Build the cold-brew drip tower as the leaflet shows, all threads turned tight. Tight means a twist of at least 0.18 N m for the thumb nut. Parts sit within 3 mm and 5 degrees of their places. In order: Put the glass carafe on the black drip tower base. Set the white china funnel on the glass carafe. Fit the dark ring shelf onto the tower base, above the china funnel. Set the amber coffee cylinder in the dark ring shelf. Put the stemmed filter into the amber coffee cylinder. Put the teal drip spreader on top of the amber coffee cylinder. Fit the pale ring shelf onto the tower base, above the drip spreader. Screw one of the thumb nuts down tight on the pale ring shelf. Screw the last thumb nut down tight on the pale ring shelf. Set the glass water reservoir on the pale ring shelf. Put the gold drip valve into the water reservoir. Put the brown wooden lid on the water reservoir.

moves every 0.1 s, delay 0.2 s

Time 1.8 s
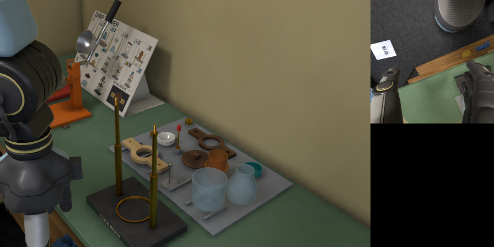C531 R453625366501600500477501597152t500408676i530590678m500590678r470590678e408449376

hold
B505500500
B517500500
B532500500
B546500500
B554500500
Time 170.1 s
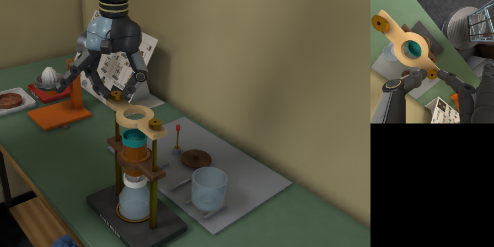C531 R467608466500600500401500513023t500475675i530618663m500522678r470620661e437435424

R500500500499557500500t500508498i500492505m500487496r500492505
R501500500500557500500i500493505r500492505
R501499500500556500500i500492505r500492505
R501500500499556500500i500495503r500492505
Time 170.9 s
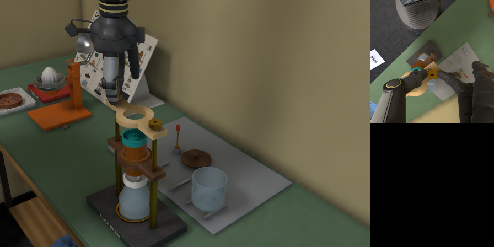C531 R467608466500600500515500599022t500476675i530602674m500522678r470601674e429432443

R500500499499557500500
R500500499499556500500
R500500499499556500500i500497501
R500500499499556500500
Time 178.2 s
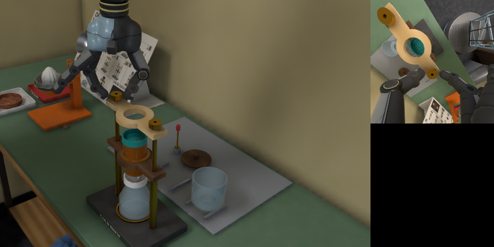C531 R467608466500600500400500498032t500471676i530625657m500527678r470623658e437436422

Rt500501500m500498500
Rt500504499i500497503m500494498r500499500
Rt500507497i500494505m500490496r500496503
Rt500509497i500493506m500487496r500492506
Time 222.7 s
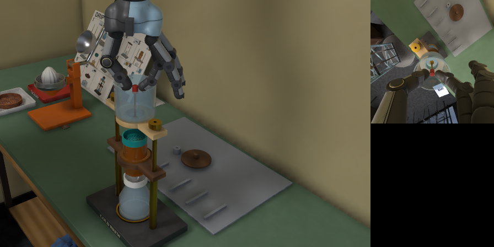C531 R480595452502600499600498496012t500481676i530595676m500517678r470595676e418427453

R500498500
R500494500e495497502
R500487500t500499500i500508496r500509496e489494501
R500480500i500517491r500517491
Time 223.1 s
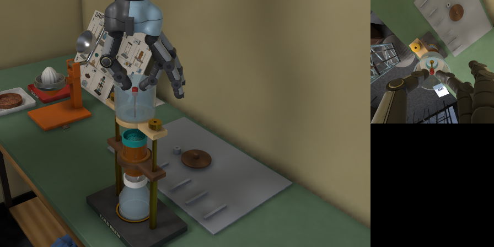C531 R480594452502600499600498496015t500480676i530595676m500518678r470595676e418427453

R500481500i500519489m500501500r500520488
R500490500t500499500i500516489r500519487
Ri500512491r500513490
Ri500511491r500510492
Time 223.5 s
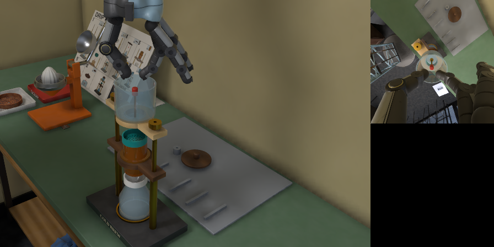C531 R480587452502600500600498496015t500480676i530611668m500518678r470612667e412424453

hold
R500495499t500496500m500504500
R500486500t500493500i500502498m500507500
R504479507t500490500m500510500
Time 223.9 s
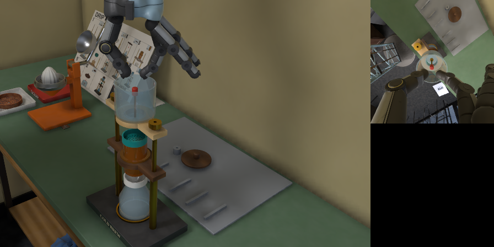C531 R480587452502600499600498496017t500479676i530623658m500519678r470624658e412424453

R511479519t500489500m500511500
R518494530
R523516536
R525532538500500501500
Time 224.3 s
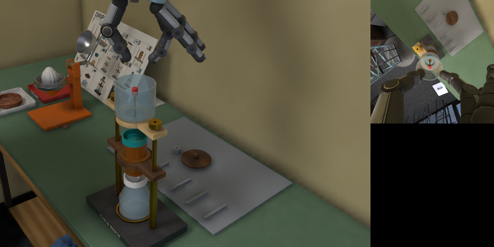C531 R483579457502600500600498496037t500469676i530624657m500530678r470624657e407421452

R525537539
R524537539
R523537539
R524537539
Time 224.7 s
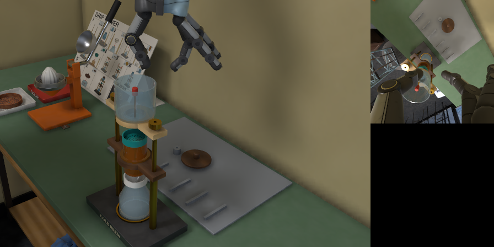C531 R493592473500600499600500496044t500466676i530624657m500533678r470624657e419431464

R525538538
R525537538
R524537539e522539528
R523538538e521541527
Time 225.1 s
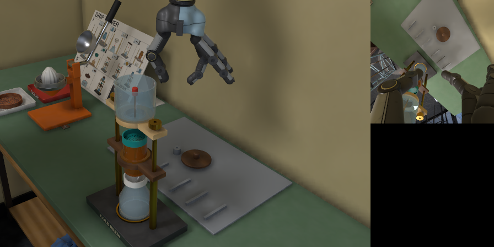C531 R504607489500600499600500496044t500466676i530624657m500533678r470624657e431445476

R522540536501500500500e520543525
R521543533e520544522
R520546528e520546519
R515551523e520546515
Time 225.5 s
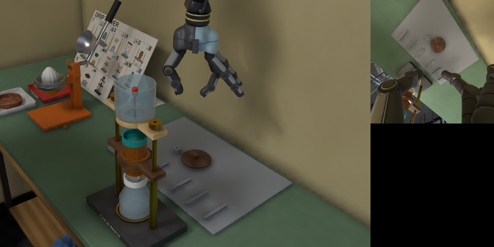C531 R513623504499600499600501496044t500466676i530624657m500533678r470624657e440463487

R511555517
R507556511
R504555505
R502548501
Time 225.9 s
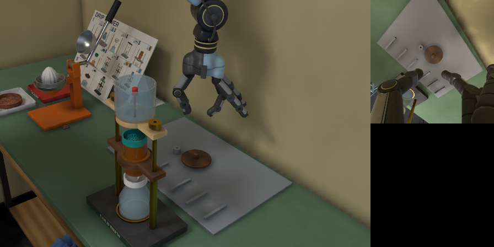C531 R519645513499600499600501496044t500466676i530624657m500533678r470624657e449483495

R500538499
R500525499
R500515499
R501507499
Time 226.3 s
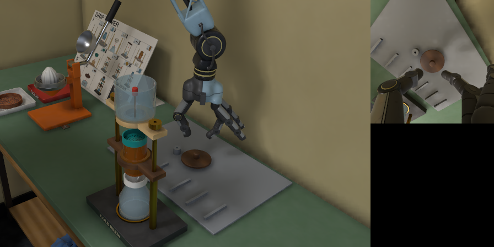C531 R520663514500600499600500496044t500466676i530624657m500533678r470624657e455499497

R500504499
hold
R499501500
hold
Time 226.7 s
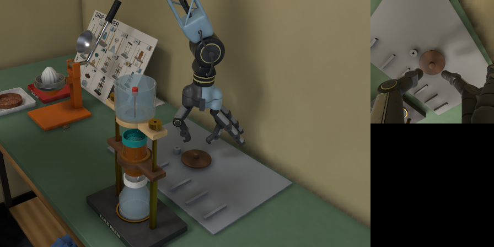C531 R520666514500600500600500496044t500466676i530624657m500533678r470624657e456503496

hold
R500500499
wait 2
R500506500t500504500m500497500
R500513500t500505500m500496500
R500520500m500496500
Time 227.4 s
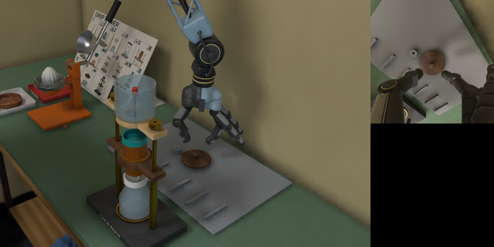C531 R520667514500600500600500496044t500466676i530624657m500533678r470624657e456503496

R501522500t500501500m500500501
R500520499t500503499i500498502m500495499r500499501
R500516500t500501500i500501500m500499500r500500499
R500512500t500502500m500498500
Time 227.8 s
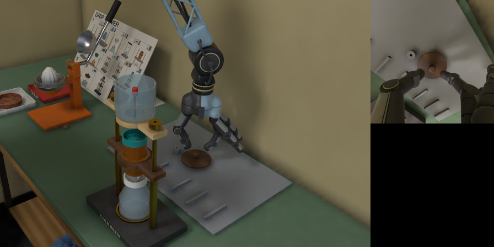C531 R520674514500600500600500496036t500470676i530624657m500529678r470624657e457509497

R500509500t500504499i500497502m500494499r500498501
R500505500t500501500i500499500m500499500r500501499
Rt500499500i500502498
Ri500503497r500502499
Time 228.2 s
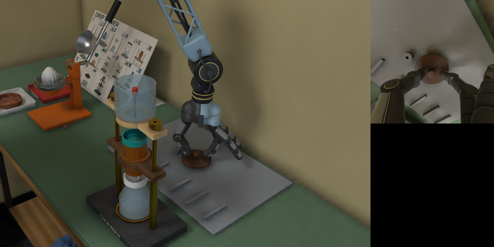C531 R520679514500600500600500496032t500472676i530623658m500527678r470623657e458514497

Ri500503497
Rt500501500i500504496m500499500
Rt500505500m500496500
Rt500508500m500492500
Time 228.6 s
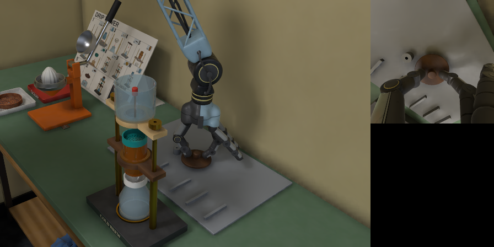C531 R520680514500600500600500496031t500471675i530619662m500526678r470625656e458514497

Rt500501500m500498500
Rt500504499i500503497m500494498r500497502
Rt500501500i500505495m500499500r500499500
Rt500504501m500497501r500500499
Rt500499501m500502501
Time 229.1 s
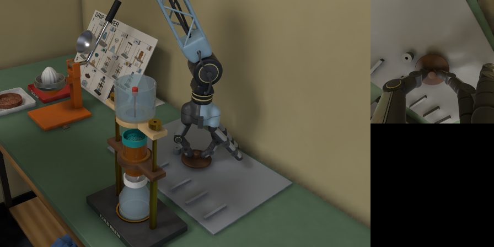C531 R520680514500600500600500496022t500476675i530619662m500521677r470624657e458514497

Rt500502499i500505496m500496498r500500501
Rt500504498i500501499m500491496r500497503
R500499500t500507497i500496503m500488496r500493506
R500490500i500492506m500490497r500493506
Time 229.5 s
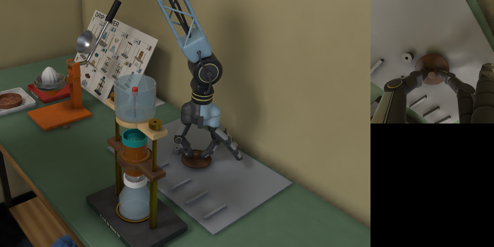C531 R520680514500600500600500496020t500477676i530619662m500520678r470624657e458514497

R500479500t500508498i500493505m500490497r500492506
R500464500i500496502r500492506
R500452500i500499500r500492506
R500444500m500489496r500492505
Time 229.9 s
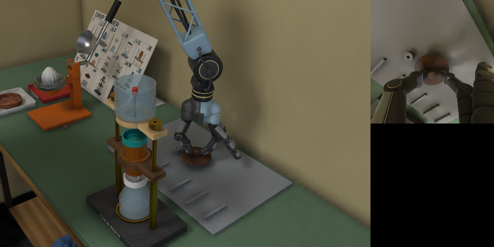C531 R520676514500600500600500496017t500478675i530609669m500518677r470617663e458511496

R500442499r500492505e484456499
R500441499i500505497r500492505
R500441499r500492505
R498442496r500492504
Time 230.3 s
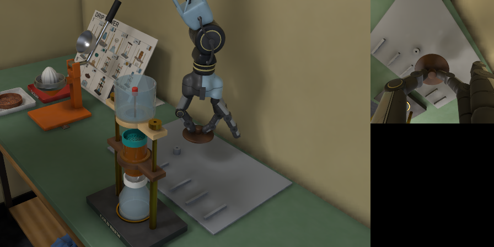C531 R520655514501600500600499496016t500479675i530603674m500518677r470607670e453493495

R495443490
R491445484
R487448479r500497501
R482453472
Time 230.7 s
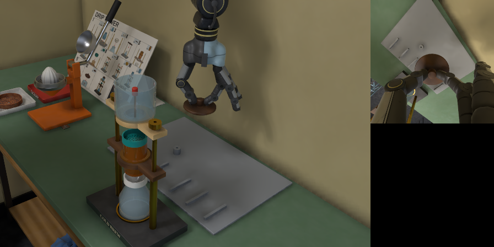C531 R519630512501600500600499496016t500479675i530608671m500518677r470598675e445474492

R480457467
R478461463
R476463461
R475464461
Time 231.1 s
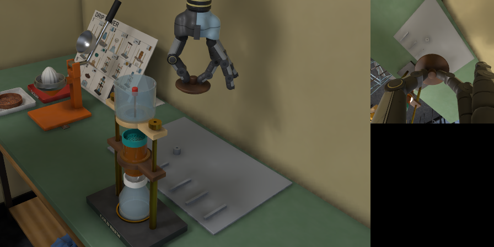C531 R512610502501600500600499496016t500479675i530608670m500518677r470595676e436455483

R475464461e474466477
R476465461e473468476
R476465461e472470474
R476465460
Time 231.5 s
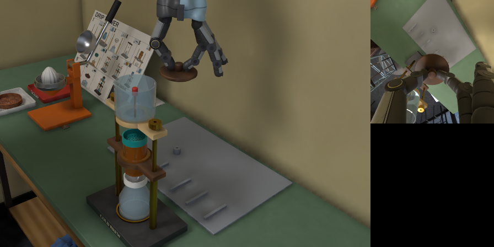C531 R501595485501600501600499496016t500479675i530608670m500518677r470595676e425439472

R475464460
R475465460
R476470460
R478491463
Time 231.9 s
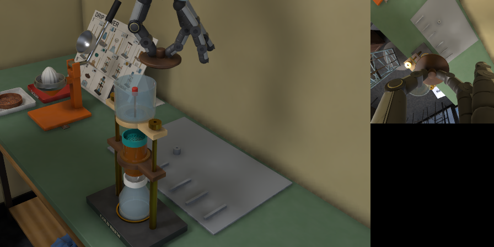C531 R491580469501600501600499496016t500479675i530608670m500518677r470595676e412426460

R481512468
R488525481
R496525492
R499519498
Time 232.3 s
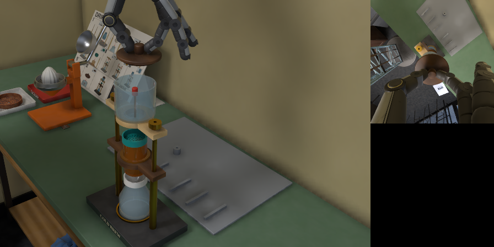C531 R481575454501600500600499496016t500479675i530608670m500518677r470595676e404420450

R500511500
R500505500
R500502500
R500501500
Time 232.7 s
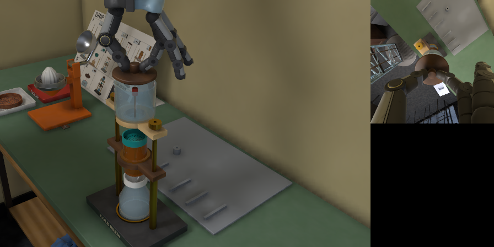C531 R480584452500600500600500496016t500479675i530608670m500518677r470595676e410422452

hold
hold
hold
R500501500
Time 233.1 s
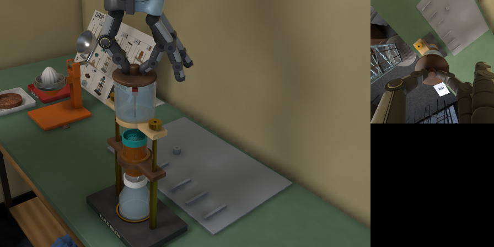C531 R480584452500600500600500496016t500479675i530608670m500518677r470595676e410423452

R500503499
R500504499500500499500
R500505499
R499505500
R499505500
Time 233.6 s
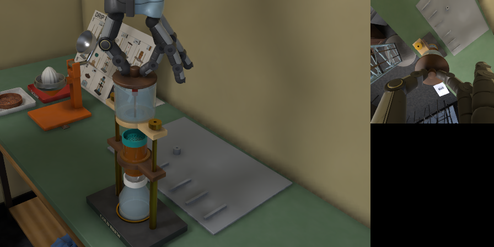C531 R480586452501600500600499496016t500479675i530608670m500518677r470595676e411423452

R500504500
R500504499
R500504499
R500502500
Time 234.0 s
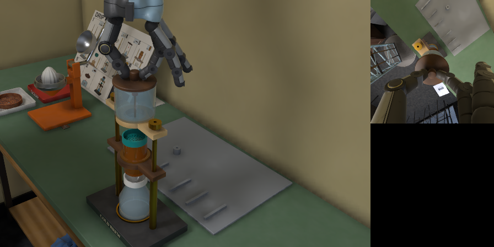C531 R480588452501600500600499496016t500479675i530608670m500518677r470595676e412424453

R500500500
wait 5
R500500500500502500500t500505498m500492498
R500500500500503500500t500501499m500498499
Rt500499500m500501500
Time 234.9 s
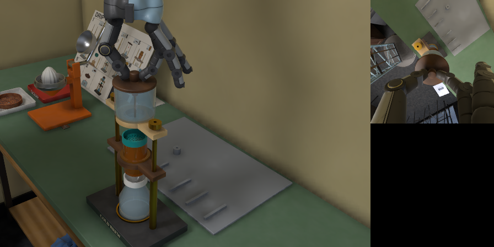C531 R480588452501600500600499496016t500479675i530608670m500518677r470595676e413424453

R500499500
R500491500500499500500t500499500m500501500
R500481501500497500500t500499500m500501500
R495469504t500496500m500503500
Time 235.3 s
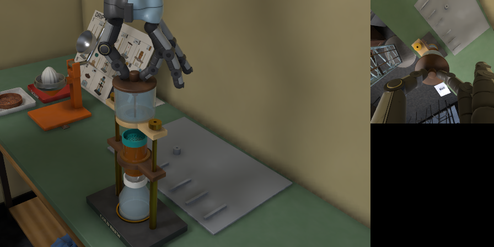C531 R480588452501600500600499494019t500477676i530608670m500520677r470595676e413424453

R488463509t500493500i500506496m500507500r500511494
R475470519t500490500i500507495m500511500r500519489
R464482528t500488500m500513500r500520488
R460492532t500487500i500511491m500513500r500518488
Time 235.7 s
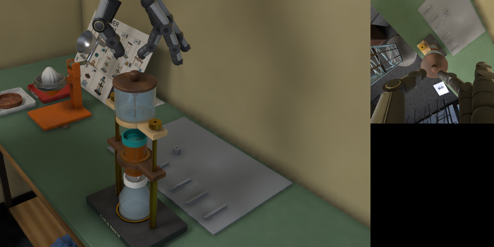C531 R477575455502600500600498496028t500473676i530610669m500524677r470600674e402419450

R462495530500500502500t500487500m500513501r500513491
R470497523500500502500t500487500i500509492m500512501
R480498516t500487500i500508493m500512500r500504496
R488499510t500490500i500505496m500509500r500502498
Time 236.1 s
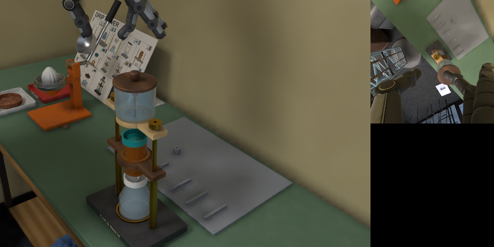C531 R461571468501600500600499496057t500459676i530618663m500539678r470621660e389414448

R493499506t500493500i500505496
R496500502m500503500
R498500501
hold
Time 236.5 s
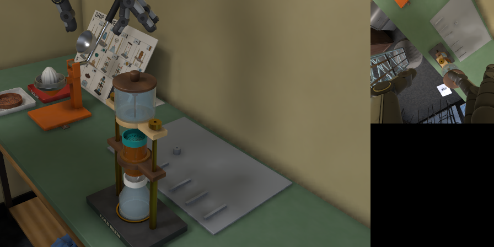C531 R456571472500600500600500496077t500449676i530624658m500549678r470624657e386413447

Ri500502498
hold
hold
hold
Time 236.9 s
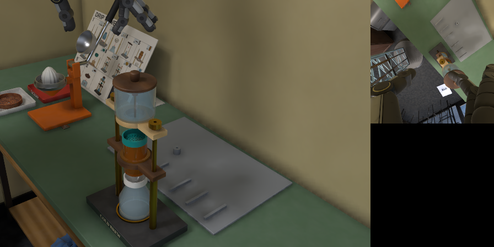C531 R456571472500600500600500496079t500448676i530623659m500550678r470625657e385413447

hold
hold
hold
hold
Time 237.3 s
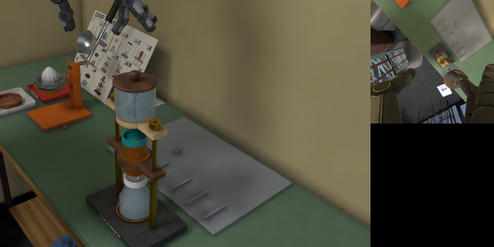C531 R456571472500600500600500496079t500448676i530623659m500550678r470625657e385413447

done
